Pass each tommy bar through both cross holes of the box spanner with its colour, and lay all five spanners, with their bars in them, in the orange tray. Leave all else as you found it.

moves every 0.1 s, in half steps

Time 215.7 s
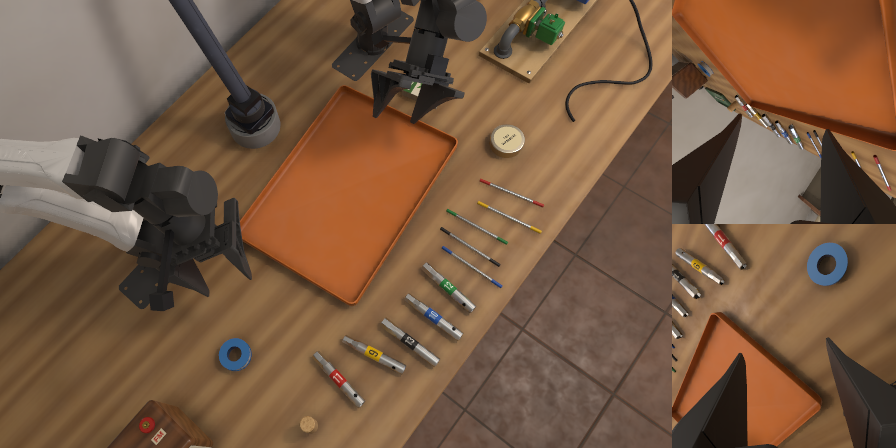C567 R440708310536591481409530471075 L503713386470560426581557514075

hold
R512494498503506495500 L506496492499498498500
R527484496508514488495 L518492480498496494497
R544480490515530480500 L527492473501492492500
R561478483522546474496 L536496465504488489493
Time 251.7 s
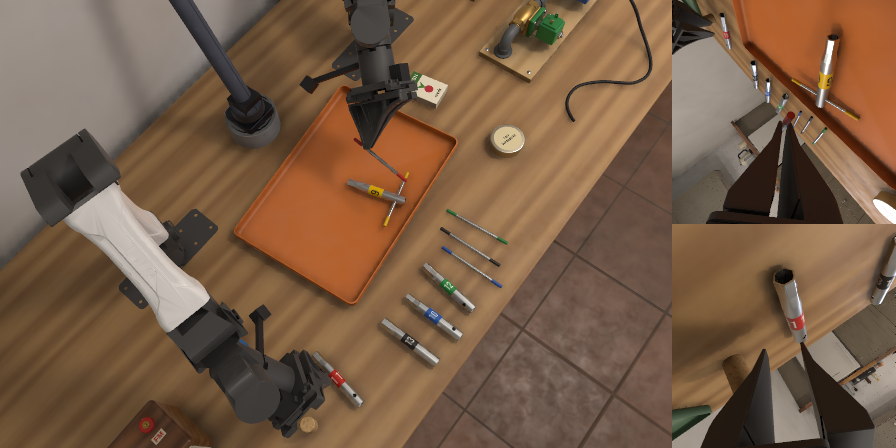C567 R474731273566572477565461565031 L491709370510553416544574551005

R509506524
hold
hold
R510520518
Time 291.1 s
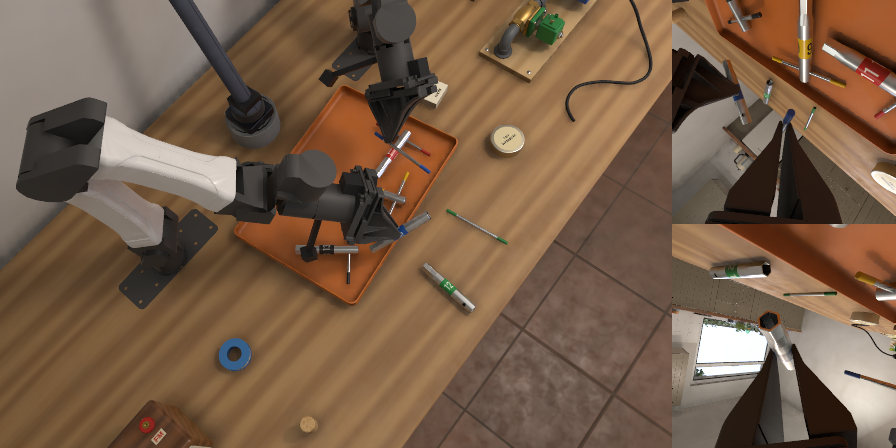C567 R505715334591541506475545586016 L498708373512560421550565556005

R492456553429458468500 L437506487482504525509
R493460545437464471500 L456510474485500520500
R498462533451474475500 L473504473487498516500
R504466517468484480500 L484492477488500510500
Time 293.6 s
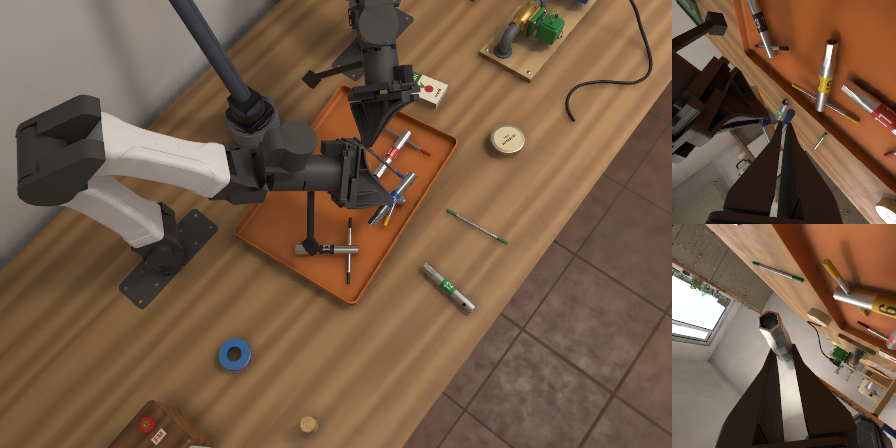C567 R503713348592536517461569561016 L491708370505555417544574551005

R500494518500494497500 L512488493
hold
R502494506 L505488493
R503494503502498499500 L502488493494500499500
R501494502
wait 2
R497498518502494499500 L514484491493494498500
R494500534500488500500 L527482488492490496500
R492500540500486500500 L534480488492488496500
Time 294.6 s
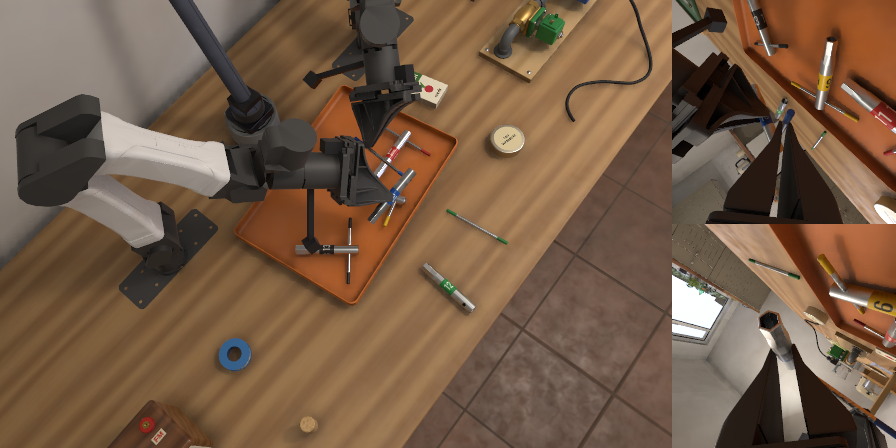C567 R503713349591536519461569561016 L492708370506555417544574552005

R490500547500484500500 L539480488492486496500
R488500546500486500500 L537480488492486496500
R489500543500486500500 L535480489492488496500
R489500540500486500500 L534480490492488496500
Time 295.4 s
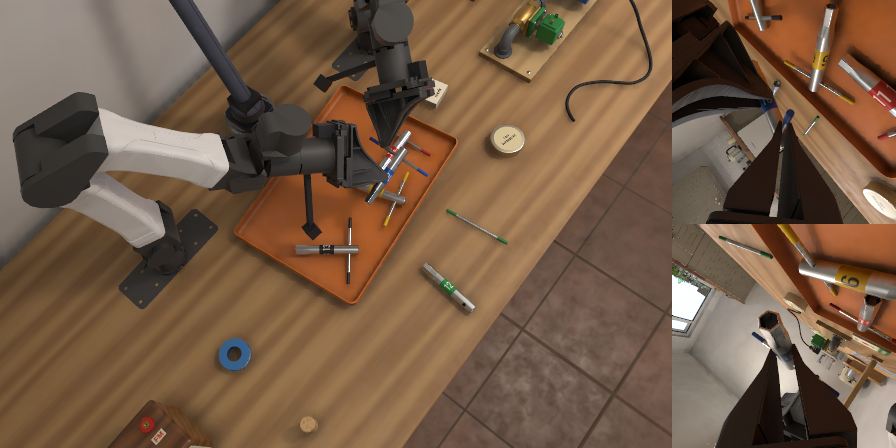C567 R501713359589536527455569557016 L499708370513555418539574555005

R498500504 L507480489
R497500503500498500500 L505480491492498496500
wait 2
L507482489492498496517
hold
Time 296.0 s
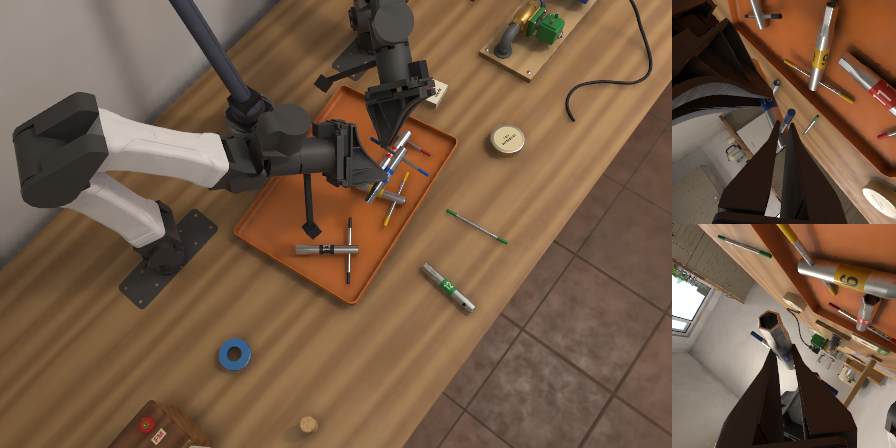C567 R500713359589536527455569557016 L499708370513555417539574555021

hold
hold
L505482493493498498500
L501474504494500499500
R494502502501498502500 L497466518496502501500
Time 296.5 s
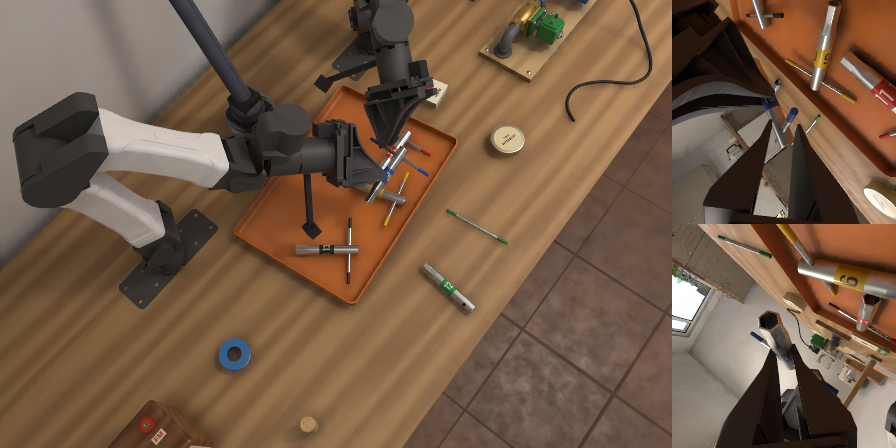C567 R500713359589536527455569557016 L499708370513554417539574555022

R483508498499504506500 L505456535499500496500
R468512493498514510500 L520456543504496486500
R456500497499526511500 L547474516514492476500
R445486499499538511500 L570498478523488465500
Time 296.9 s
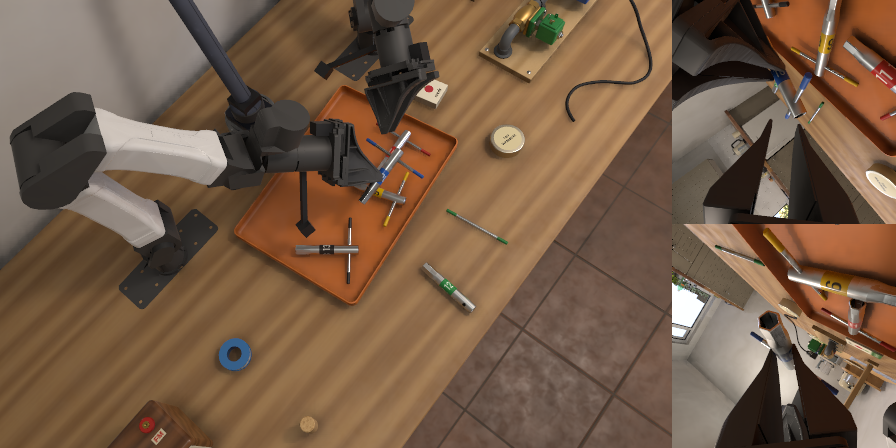C567 R497715360588540524454568557016 L501702373516553417542573555022

R428486495497552515500 L591522451533486455500
R412498484492564522500 L604540435539484450500
R400518473484574528500 L610538435538482445500
R388534465478580533500 L613524433532482445500
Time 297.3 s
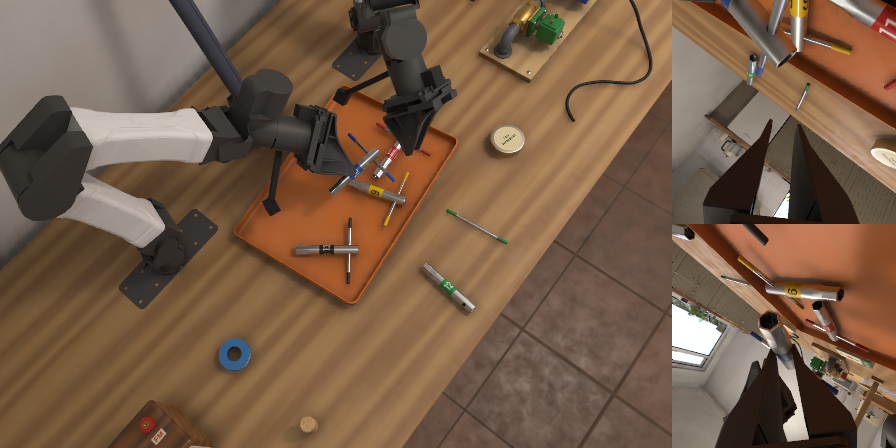C567 R487717363586550509457565563016 L510709366529564429549554568022

R382538457475584533500 L608510437526484447500
R378544453474584534500 L596502444520486452500
R384548450474578529500 L578498456514490460500
R398548452478566521500 L561494470509492470500
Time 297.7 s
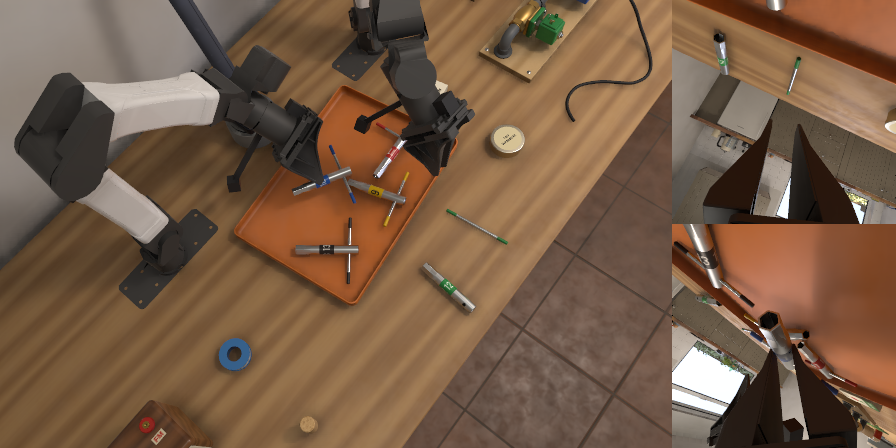C567 R472724362574564479465563569016 L522713359545566439554534577022

R423552454484550508500 L545490479505494478500
R448554460
R474542472493522495500
R486534480
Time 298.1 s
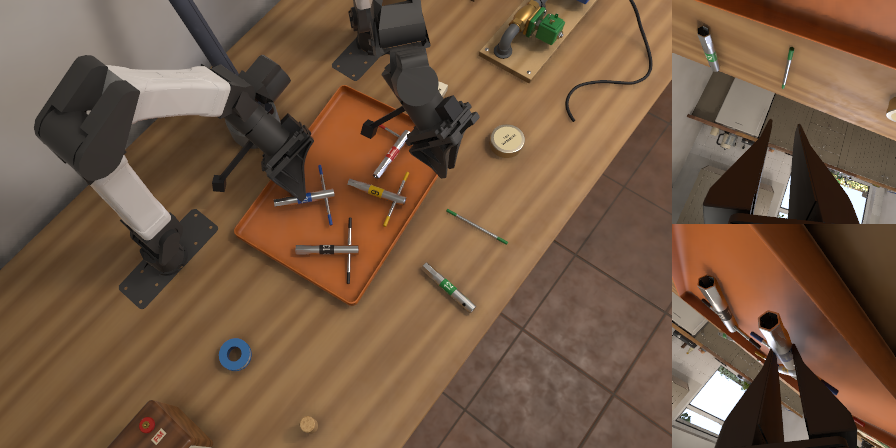C567 R463732358564567462475565571016 L525714358550565442555528579022

R493526485
R501518494
R499518496499502496500
hold
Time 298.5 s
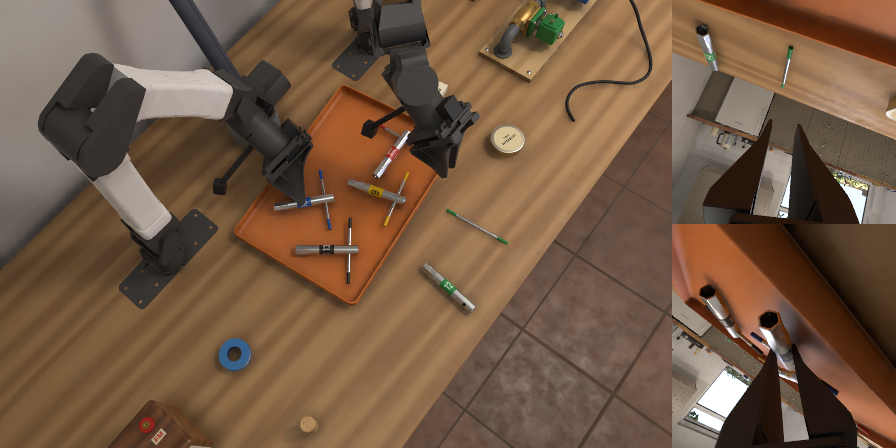C567 R463733357565565460478567571016 L525714358550564443555527579022

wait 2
R495518497
R495520497
hold
R495520497498500501510
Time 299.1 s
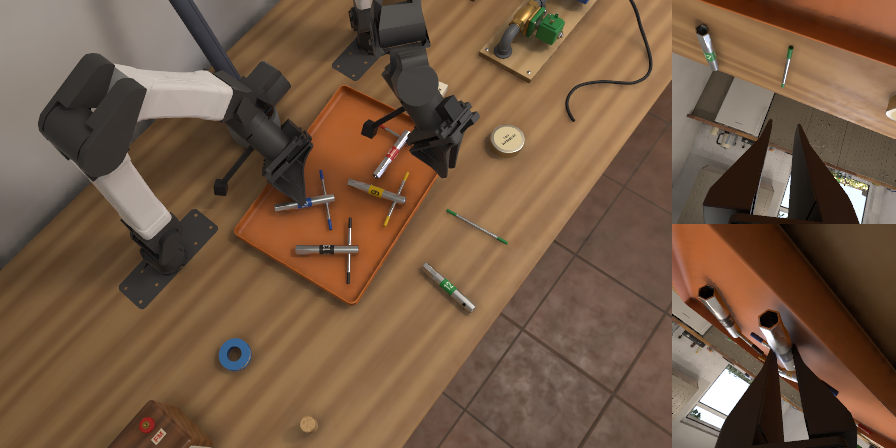C567 R463734357565564460479567571016 L525714358550564443555527579022

hold
hold
hold
R493518504
R493494514503502500500
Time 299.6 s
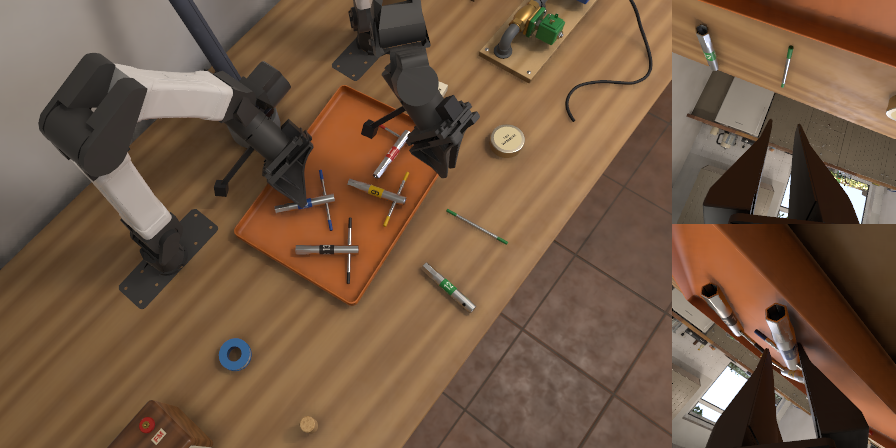C567 R463733356566563459479568570026 L525714358550564443555527579022

R495464525504502499500
R502432527511510494500
R517408520517518489503
R546422480528530487503
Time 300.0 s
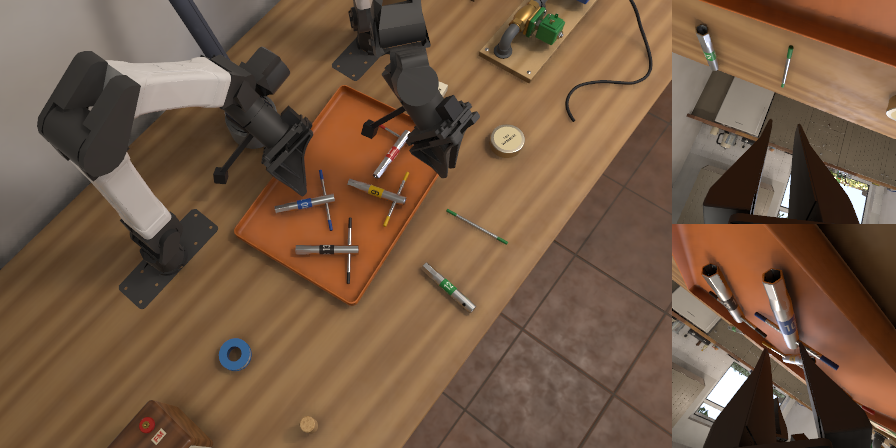C567 R465727360566563459484565574029 L525714358550564443555527579022

R576450432535540486500
R614472396540548485500
R650482389543550480500
R666484399550550472500
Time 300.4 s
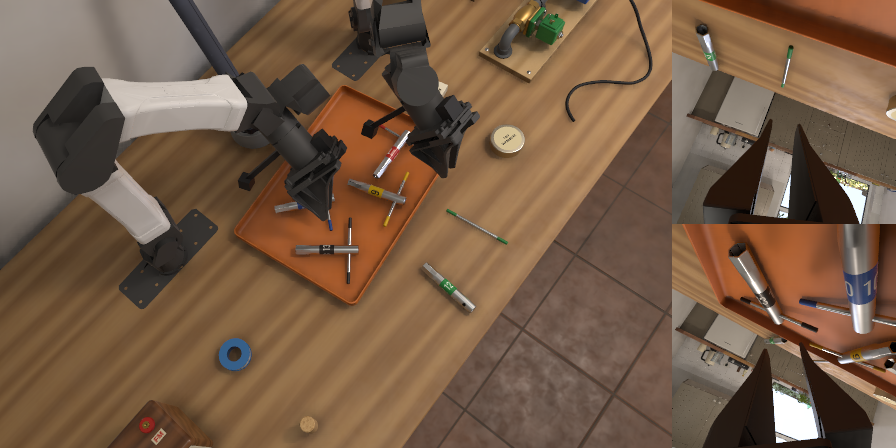C567 R477722342557565450511554583029 L525714358550564443555527579022

R678480411554550465503 L516490484
R681488408556550464500 L515502487506498498500
R669500400556550467500 L515518487514500501500
R649514395555552478500 L521536475524500504500
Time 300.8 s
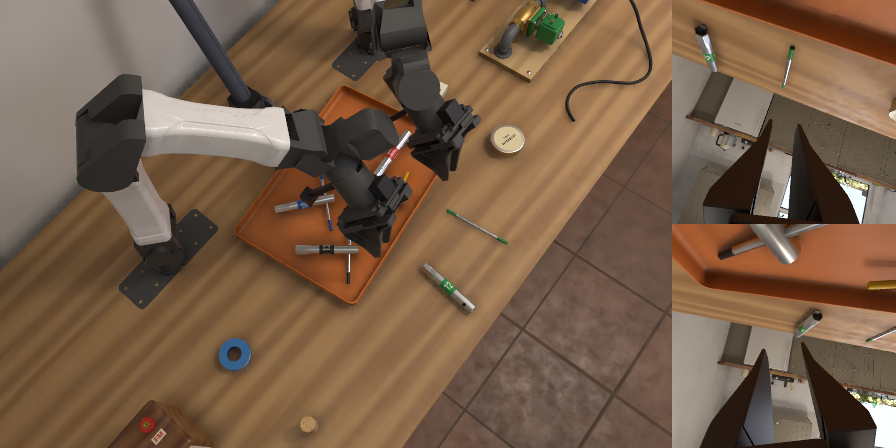C567 R501720324552568449543531585032 L526714356550565444555526579022

R629526396555552485500 L526552466532500507500
R614528409554548490500 L530568457536500509500
R591530422549542493500 L534572456539500509500
R560532448540532498500 L535564471536498506500
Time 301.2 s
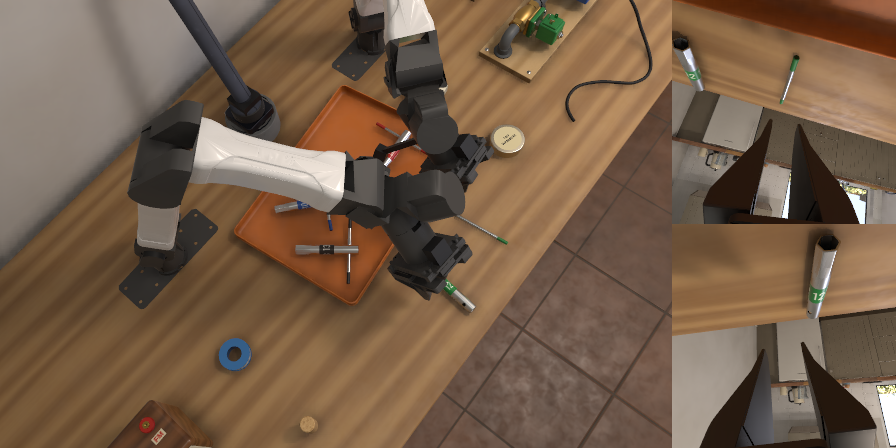C567 R520721307547574452564509576032 L531723349549574454553516583022

R538530471533524502500 L534548485531496500500
L526530500
R507522505
L513510510513498497500
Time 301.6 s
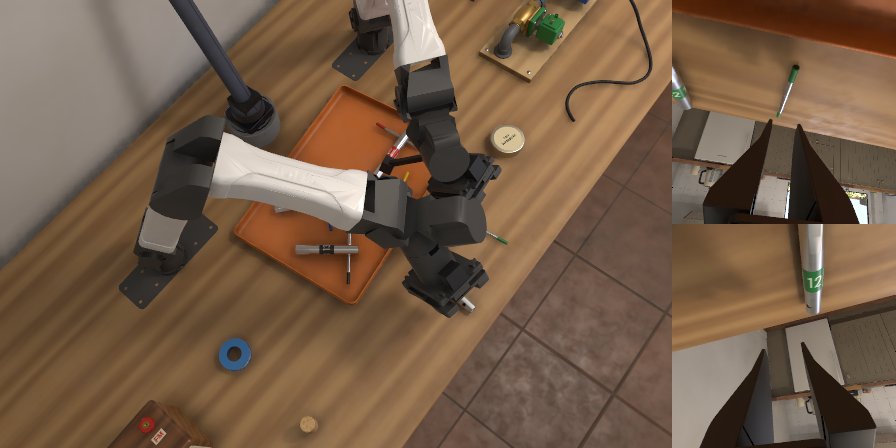C567 R523723304544577455570502572032 L533727347549578461552510585022

hold
hold
L505522503504498499500
L498540504503500500500
L498560504503500503500
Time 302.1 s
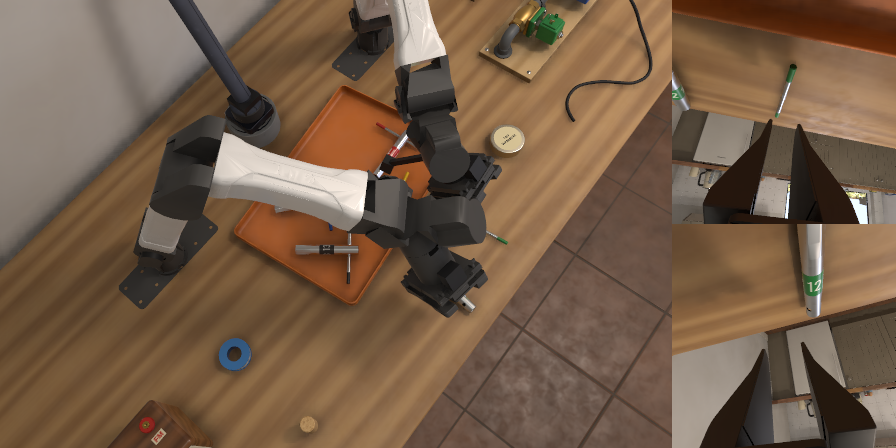C567 R523723305544578455570502571032 L533727347549578461552509585022

L497578505502500506500
L498580507
L500568503
L502550499
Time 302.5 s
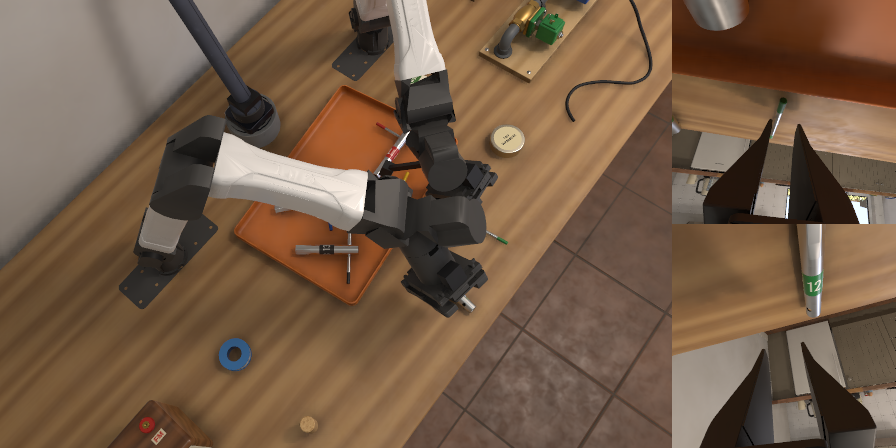C567 R523723305544578455570502571032 L532734349548579463552508585022

L503538495
L502534496
L502534499
L500534503
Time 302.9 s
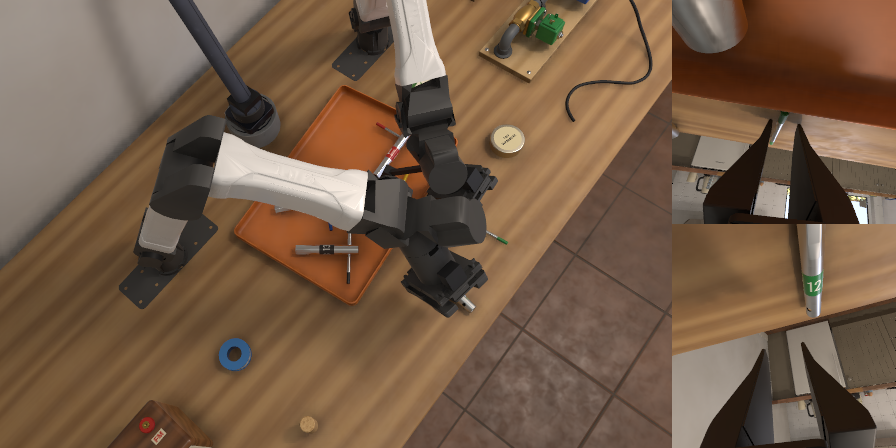C567 R523723305544578455570501571032 L533737348548579462552509585022

L500532503501500504478
hold
hold
hold
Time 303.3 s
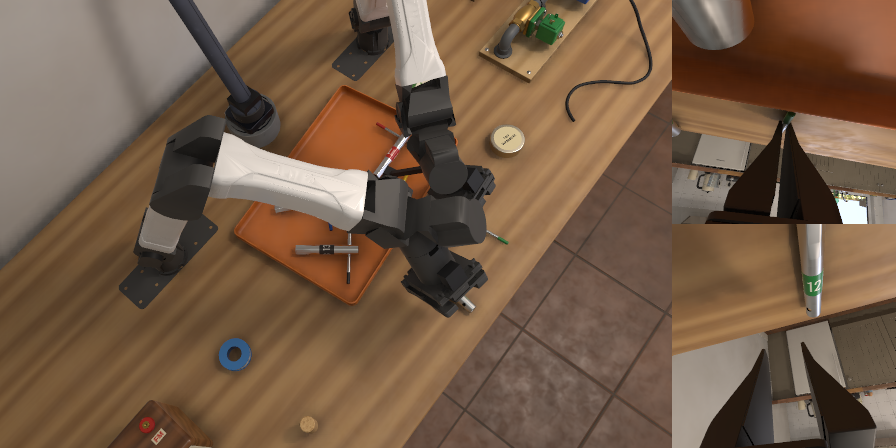C567 R523723305544578455570501571032 L533737347549578460552511585005

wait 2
R512508511504500499500 L496488501500498500500
R518504516502500496500 L489448499496498498500
R521504513500502497500 L467428520497500503500
R522506511497504497500 L443414544495504509500
R520512512496504501500 L417396560481508515500
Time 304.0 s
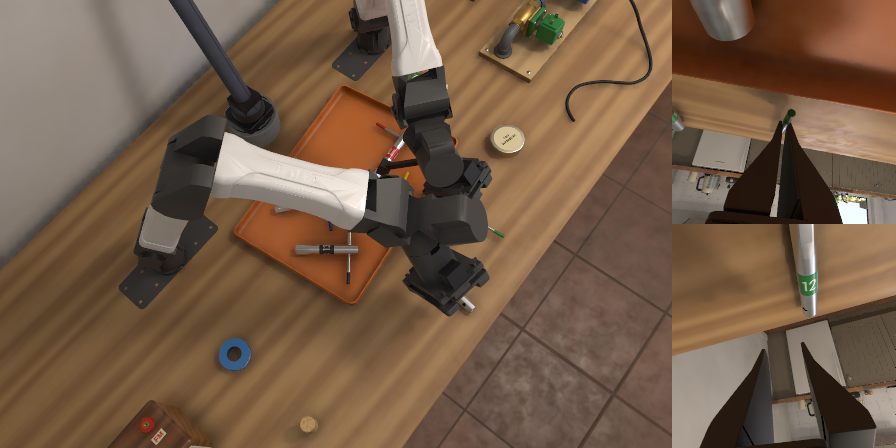C567 R524723306545578456570501571032 L530730349547578460553511584005

R516520516497502505500 L393398578468512521500
R517526517 L371430617472516529500
R518528519 L358462643478518533500
R518528519 L355474648481518537500
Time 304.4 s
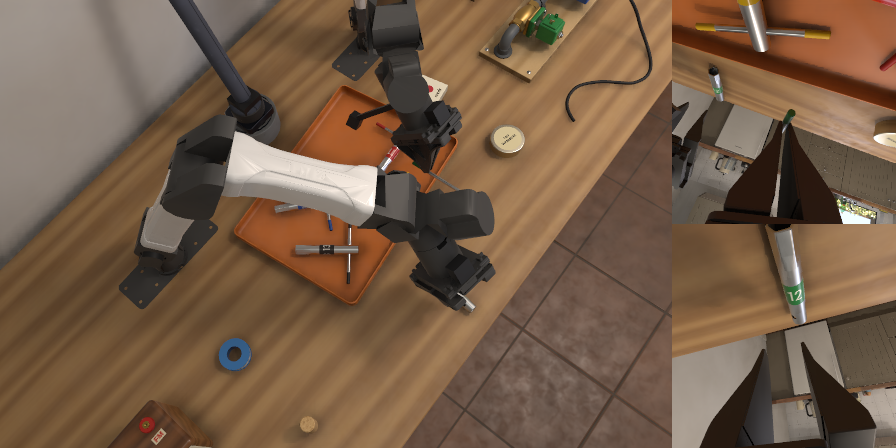C567 R526725308544578455570501572032 L513717364537574444557530576005

R518526519 L360476636479518538500
R516522516 L374470589471514534500
R513518513 L389472542469510531500
R510516510 L413496507
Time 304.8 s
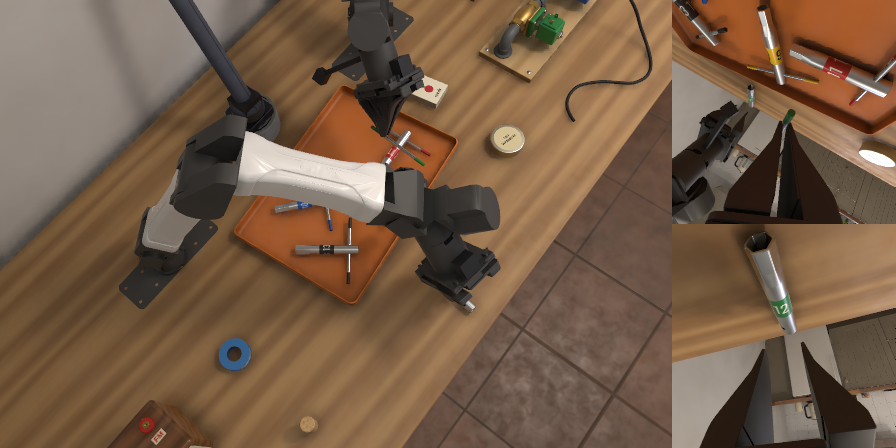C567 R528727311544578456570502572032 L497711377523569431559546566005

R509514508 L439518488492502519500
L465522482
hold
hold
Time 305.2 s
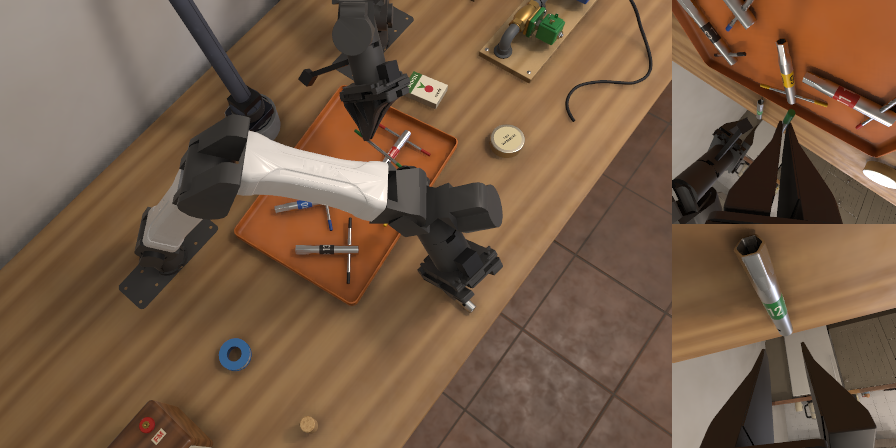C567 R529727311544578455570501571032 L490713376517569429557552564005

hold
R500528500498498504500
R499544498498496504500
R499564496499494506500
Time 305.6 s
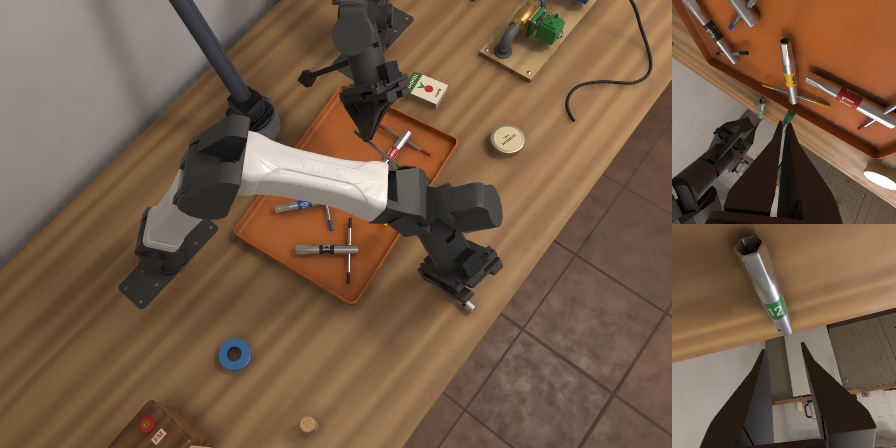C567 R529727311544578455570501572032 L490713375517568429556553564005

R498580494502494506500
R495584494502494506500
R497578497
R500562497503494503500
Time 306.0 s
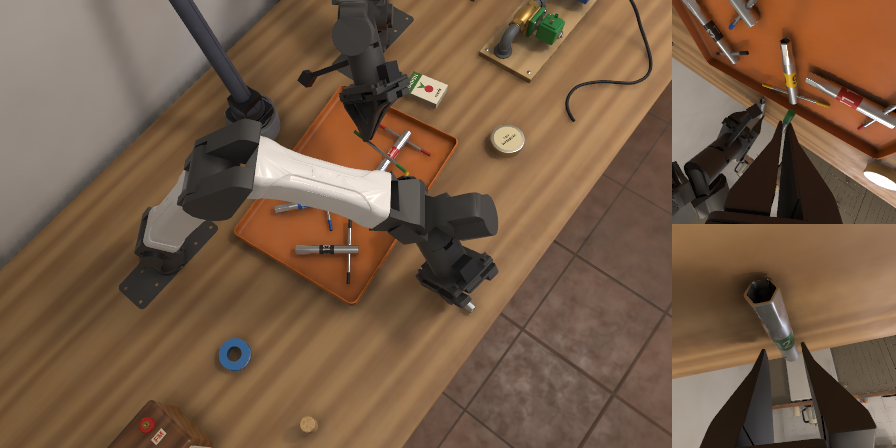C567 R528735311543579456569503573032 L490713375517568429556553564005

R505548496
R505542496
R502542496
hold
